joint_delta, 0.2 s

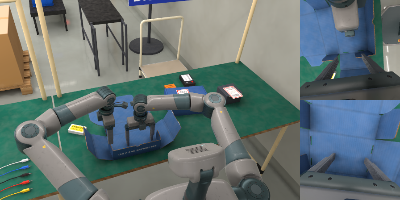R joints 99 10 -95 89 -82 86 -106, 597 40 15, 0 0 -100, 7 -100 0, 119. L joints 113 40 -102 105 103 -86 -22, 601 202 101, 9 0 -100, -99 -7 -9, 96. Torso joints 513. Base. Camera -318 268 1077, 74 -22 -64, -25 -97 4

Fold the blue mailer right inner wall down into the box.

R491497492499493495501501 L510475502428493492455519 B500500500
